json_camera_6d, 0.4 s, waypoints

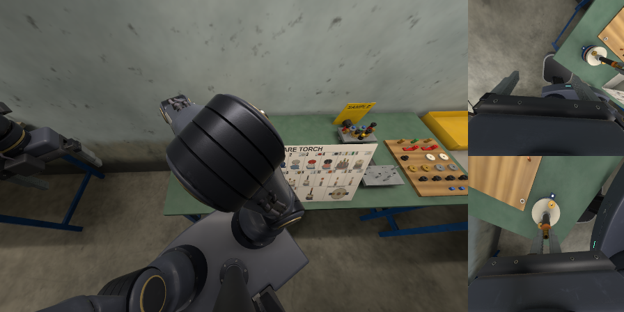R -150 -5 605, 0 52 86, 55 72 -43, 11. L -408 42 389, 0 52 86, 85 -45 27, 110. Base. Head -32 59. Camera 765, 0 -52 -86
{"right": {"position": [-0.150, -0.005, 0.605], "rotation": [0.835, -0.469, 0.287, 0.550, 0.716, -0.430], "gripper": 0.011}, "left": {"position": [-0.408, 0.042, 0.389], "rotation": [-0.524, -0.729, 0.441, 0.852, -0.449, 0.271], "gripper": 0.110}, "base": [0.000, 0.000, 0.000], "head": [-0.552, 1.028]}

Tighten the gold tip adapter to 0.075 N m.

{"right": {"position": [-0.149, -0.004, 0.605], "rotation": [0.955, 0.254, -0.154, -0.297, 0.818, -0.493], "gripper": 0.000}, "left": {"position": [-0.408, 0.042, 0.389], "rotation": [-0.524, -0.730, 0.439, 0.852, -0.449, 0.271], "gripper": 0.110}, "base": [0.000, 0.000, 0.000], "head": [-0.550, 1.028]}
